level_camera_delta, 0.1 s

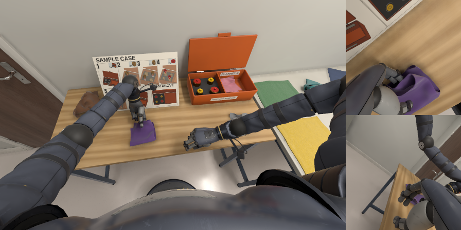R 85 603 201, -44 90 -5, -89 -44 -12, 28, tips 15 25 124, 24 68 125, 7 68 126, -10 40 66, -22 39 59. L -160 631 331, 13 48 -87, 7 -88 -47, 25, tips 15 -27 124, 24 -66 125, 6 -68 125, -10 -40 62, -21 -39 58. Base. Head -8 58. Camera 1526, 0 85 53, 100 0 0

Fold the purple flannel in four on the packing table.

R500500500500500500501t500500500i500500500m500500500r500500500l500500500 L500497499499500500505t500502500i500496500m500499500r500500501l500500501 B500500500
